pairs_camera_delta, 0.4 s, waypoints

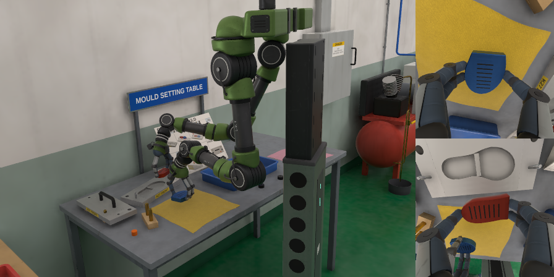R -217 157 1905, 5 95 30, 51 -28 81, 77, tips 0 -47 145, 12 47 147, -12 47 147. L -120 249 1760, 6 95 30, -86 -11 50, 61, tips 0 39 145, 12 -38 147, -12 -40 147. Base. Camera 833, -5 -95 -30

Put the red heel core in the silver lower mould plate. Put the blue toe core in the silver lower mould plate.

R: position x=+1 y=-1 z=-1 grip=-15 thumb thumb_x=+0 thumb_y=+18 thumb_z=-2 index index_x=+0 index_y=-15 index_z=-1 middle middle_x=+0 middle_y=-15 middle_z=-1 | L: position x=+1 y=-1 z=-1 rotation rx=-0.1 ry=+0.0 rz=+0.1 grip=-15 thumb thumb_x=+0 thumb_y=-17 thumb_z=-3 index index_x=+0 index_y=+13 index_z=-2 middle middle_x=+0 middle_y=+15 middle_z=-2 | base forward=+65 left=+46 turn_left=+0.3
